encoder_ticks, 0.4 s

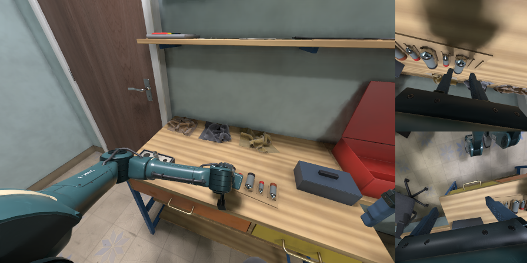R joints 101 75 -89 122 99 -98 48, 362 -316 997, 0 0 -100, 0 100 0, 110. L joints 59 26 -84 110 17 -81 78, 505 43 843, 70 -6 -71, 10 99 2, 38. Torso joints 365. Base. Head 20 34. Camera 112 30 1311, 77 28 -56, 34 -94 0
3201,2899,1031,3437,3171,931,2593,110,2719,2349,1089,3296,2242,1121,2937,38,365,0,0,2048,2277,2439

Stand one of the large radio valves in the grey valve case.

3201,2899,1031,3437,3171,931,2593,110,2695,2328,1085,3217,2215,1184,2938,38,365,0,0,2048,2277,2439
